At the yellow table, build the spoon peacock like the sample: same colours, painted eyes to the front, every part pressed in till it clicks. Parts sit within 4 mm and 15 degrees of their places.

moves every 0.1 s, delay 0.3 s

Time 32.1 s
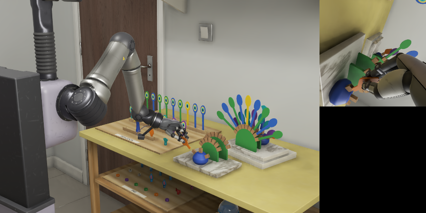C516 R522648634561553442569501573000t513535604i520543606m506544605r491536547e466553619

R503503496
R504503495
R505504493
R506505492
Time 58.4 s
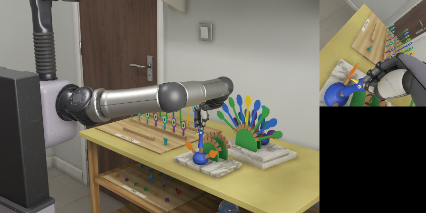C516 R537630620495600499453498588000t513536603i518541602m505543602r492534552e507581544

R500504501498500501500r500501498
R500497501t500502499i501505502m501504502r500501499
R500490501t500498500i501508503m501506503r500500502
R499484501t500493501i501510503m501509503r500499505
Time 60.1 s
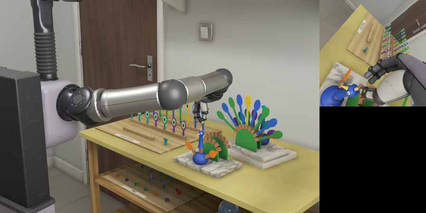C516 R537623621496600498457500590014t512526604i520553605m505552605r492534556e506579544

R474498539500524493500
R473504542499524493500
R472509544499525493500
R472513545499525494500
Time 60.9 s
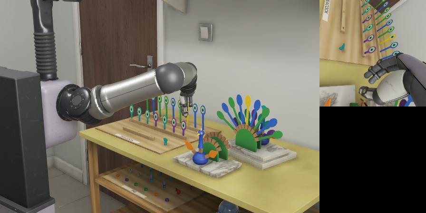C516 R523624644507600494504506600014t512526604i520553605m505552605r492534556e505568551

R475530538500525494500e478475571
R477531536500525493500e478487571
R478532534500525493500
R480532532500525493500
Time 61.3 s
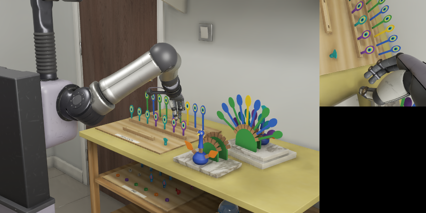C516 R516632657512599490531506595014t512526604i520553605m505552605r492534556e501556568

R482531529500524494500
R484530525500522494500
R487526519500518495500
R490521514500514496500
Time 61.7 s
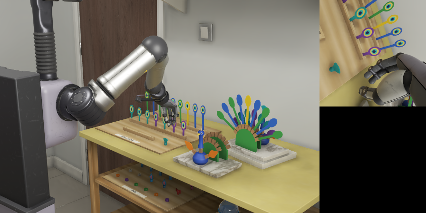C516 R509642667516598485555503583014t512526604i520553605m505552605r492534556e494553590

R494513508
hold
R498502501
hold
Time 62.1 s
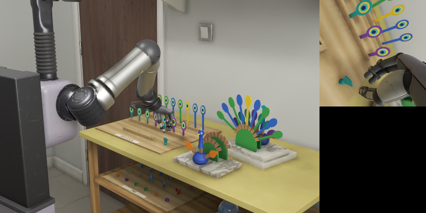C516 R506650674518597481570501571014t512526604i520553605m505552605r492534556e488558606

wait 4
R500499499
hold
hold
hold
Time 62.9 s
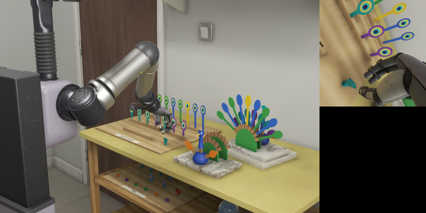C516 R505651674518597481572500570014t512526604i520553605m505552605r492534556e487560608

hold
R499507500500501500500
R499514500
R499520500
R498521500500501500500t500503500i500496500m500496500
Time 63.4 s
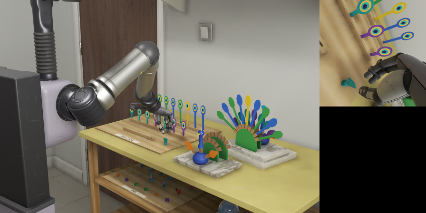C516 R506651674518597481572500570014t512526604i520553605m505552605r492534556e487559608

R499517500t500504500m500495500
R499513500t500504500i500495500m500495500
R499508500t500504500i500495500m500495500
R498506500t500504500i500495500m500495500e502506502
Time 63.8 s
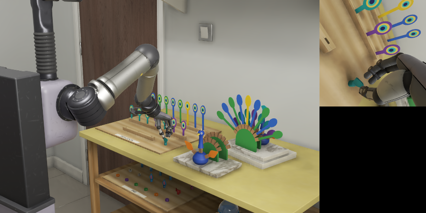C516 R505657674517597481573500569012t512527604i520551605m505551605r492534556e487562610

R499505500t500504500i500495500m500495500e502505501
Rt500504500i500496500e502504500
R500496499t501507498i499496499m499496498
R500490497t503522490i497490495m499490494r500500498
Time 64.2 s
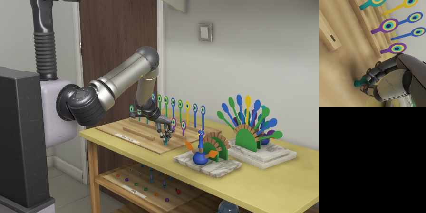C516 R505660674517597481573500568002t513531604i520546605m505545606r492534556e487565612

R504484490t505534479i495484491m498484489
R509480481501500499500t506536476i495482489m498482487r500500497
R517475469t506536476i494480489m496481487
R523470460m497480487r500500498e515474456
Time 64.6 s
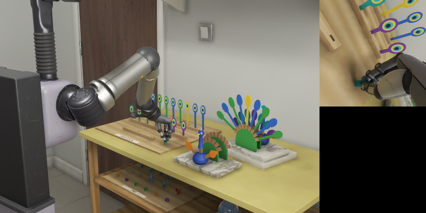C516 R506660674517597481573500568000t513534604i520543605m507543605r492534555e488565612

R527463453502500499500t506535477r500500498
R528457451r500500498
R528453450503499498500
R527451451503499498500r500500498
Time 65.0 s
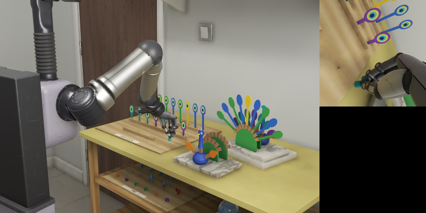C516 R511652665518597482573499569000t513535604i520543605m505543605r492534552e490558603

R528452450
R529455448502499499500
R530461446502500499500r500501498e495494426
R529467447
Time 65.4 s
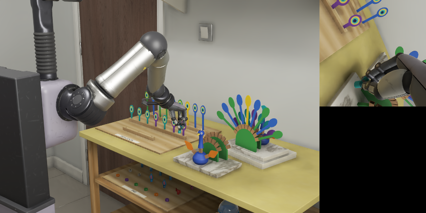C516 R521637649520597486572495569000t513535604i520543605m505543605r492534550e494549583

R523477458501500499500
R515486471e500510460
R509493483500499499500m497480486r500501499e519540457
R508494487e532571451
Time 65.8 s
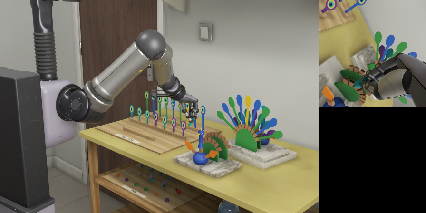C516 R529626634521597488572493569000t513535604i520543605m505543605r492535548e492546559

R508495487e533583453
R510495484e524580463
R509496483500501500500e514570471
R508498484e508560480
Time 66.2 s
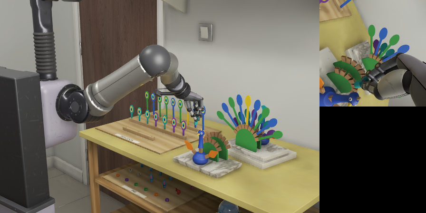C516 R534622626522597489571492570000t513535604i520543605m506543605r492536547e496555545

hold
R503500494
hold
R499499500
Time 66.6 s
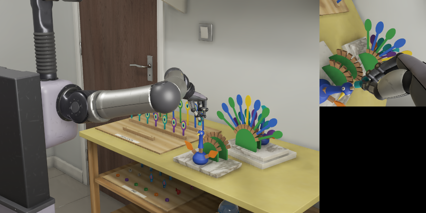C516 R536621621522597489571492570000t513535604i520543605m506543605r492536547e502578534

hold
hold
R499502501501497496500
R499505501503494494500
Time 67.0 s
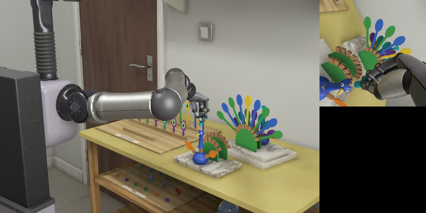C516 R537621620522597489571492570000t513535604i520543605m506543605r492536547e502583533

R499507501503494494500
R499508500
R499508500
R499509501
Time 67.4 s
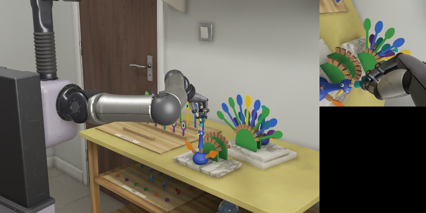C516 R537622620525596490569489571000t513535604i520543605m506543605r492536547e502586532

R499509501
R499508501
R499509501
R499512500
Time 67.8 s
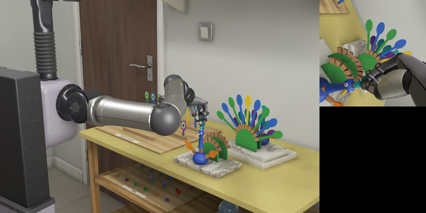C516 R538625620528596493567486573000t513535604i520543605m506543605r492536547e502593531

R500513500
R500511500
R500503500499500501500
R500496500
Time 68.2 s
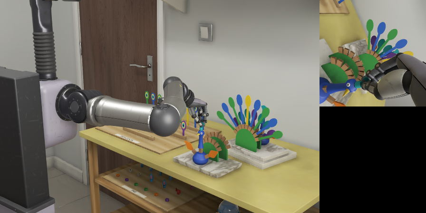C516 R537626620529595493567485573000t512535604i520543605m506543605r492536547e502594531

R500495501
hold
hold
hold
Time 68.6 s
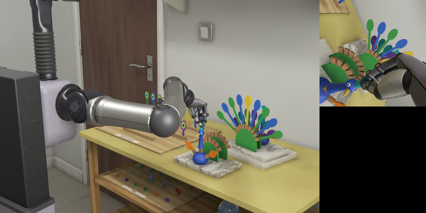C516 R537626620528596493567486573000t513535604i520543605m506543605r492536547e502595531

hold
R499498500t502520491i497490496m498490495
R499499500t500501500i500500501m500499500
R499498500t500499500i500501500m501501500
R500496500t500498500i500504500m504503500
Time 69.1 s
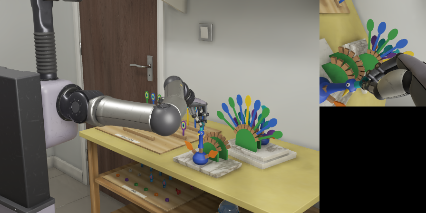C516 R538626620528596493567486573000t513535604i520543605m506543605r492536547e502594531

R500491500t500497499i500504499m501503499
R499485501t500494499i500504498m501509499r500499502
R496483507t500493500i500509499m500507500r500499504e503481506
R492484515t500496501i500507500m500505500r500500505e504469511
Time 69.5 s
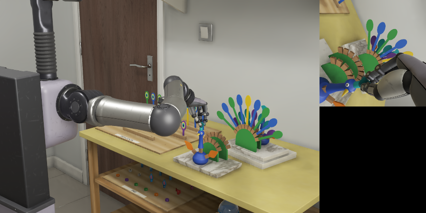C516 R538625620528596493567486573000t513532604i520544606m505545606r492536547e502594531

R488488527499501501500r500499505e507455525
R484490540499501502500r500499504e509448539
R483493553498501503500r500499504
R482497562498501504500
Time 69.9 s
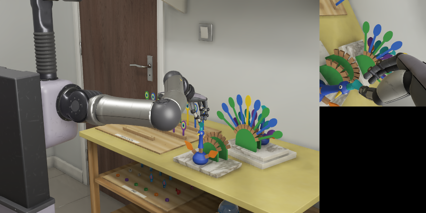C516 R537621620528596493567486573013t513526604i520551605m506552605r492535549e502589532

R485504568498502504500
R488510569499502505500
R492516569499502504500
R495521568499502504500
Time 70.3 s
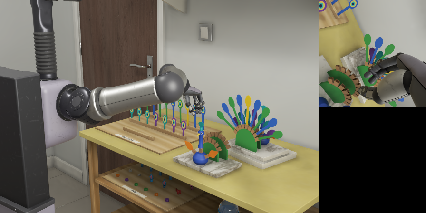C516 R533618635526596490568489572015t513526605i520553605m506553605r492534555e505571547

R496525566498502504500
R496528565499502504500
R495530564499502504500
R494531562499501503500
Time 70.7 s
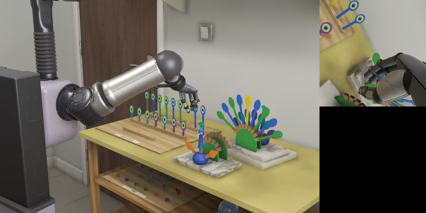C516 R530623656521597488571494571015t513526605i520553605m506553605r492534556e504562571

R492530557499501502500
R491528551499501502500
R492524540
R493519530
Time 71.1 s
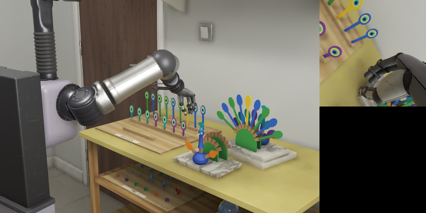C516 R529632676515598485572499569015t513526605i520553605m506553605r492534556e500566594

R495512518
hold
hold
hold
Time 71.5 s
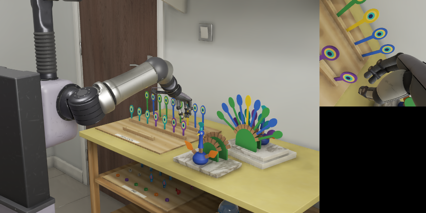C516 R526640690513598484573501568015t513526605i520553605m506553605r492534556e494574610

hold
R499506499
R499513499e502509501
R499519499e502512502
R499519499t500505500i500496500m500495500
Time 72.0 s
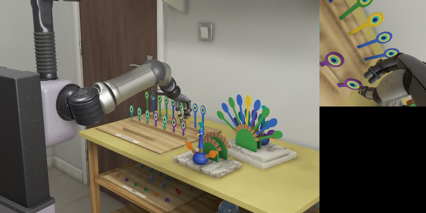C516 R526642693513598484573501568015t513526605i520553605m506553605r492534556e493576612

R499515499t500506500i500495500
R499512499t500506500i500494500m500494500
R499508499t500506500i500494500m500494500
R499506500t500505500i500494500m500494500
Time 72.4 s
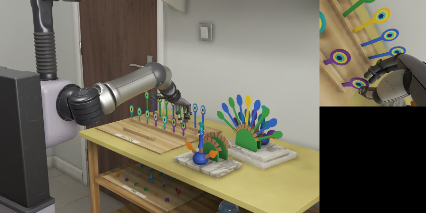C516 R526646693513598484573501568015t513526605i520553605m506553605r492534556e494579612

R499504500t500502499i500497499m500499499
Rt501516493i498493497m499493496r500500499
R499497499t504531483i496487493m498487491r500500497
R499489499t506538475i495482490m498482488
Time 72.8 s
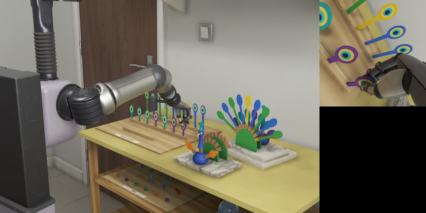C516 R526650693513598484573501568000t513532605i520546606m506545606r492534556e494581613

R499483498501501500500t506536476
R501479496502501501500i497481489m498482488r500500498
R505477488504501503500r500500498
R510476478506500505500i495481490r500500498
